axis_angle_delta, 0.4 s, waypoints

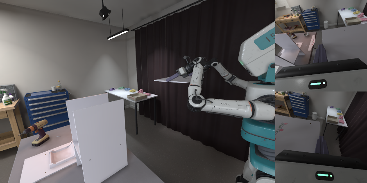R 610 -271 583, 86 -8 -50, -7 -100 4, 0. L 619 163 581, 87 3 -50, 2 -100 -3, 0. Base. Camera 153 1010 703, 68 -70 -22, -73 -69 -3

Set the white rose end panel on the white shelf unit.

right position: -0.3 2.3 0.4; rotation: 0.37 -0.21 0.90 4.4
left position: -0.4 -2.3 0.4; rotation: -0.42 -0.15 -0.90 3.5
base: 2.0 0.0 -0.8
